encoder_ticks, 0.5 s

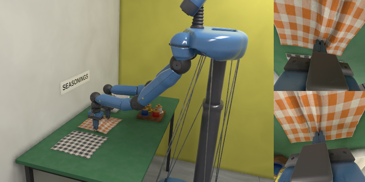R joints -14 36 54 0 -90 -75, 625 -81 813, 1 0 -100, 100 -1 1, 3. L joints -10 35 56 0 -91 -81, 628 118 813, 1 0 -100, -100 1 -1, 4. Torso joints 678. Base. Camera -88 1543 1614, 27 -91 -31, -95 -30 4
1889,2461,2661,2045,1024,1193,3,1933,2447,2685,2047,1015,1131,4,678,0,0,2048

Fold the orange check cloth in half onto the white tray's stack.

1889,2462,2653,2046,1029,1192,5,1934,2431,2709,2051,1006,1130,26,678,0,0,2048
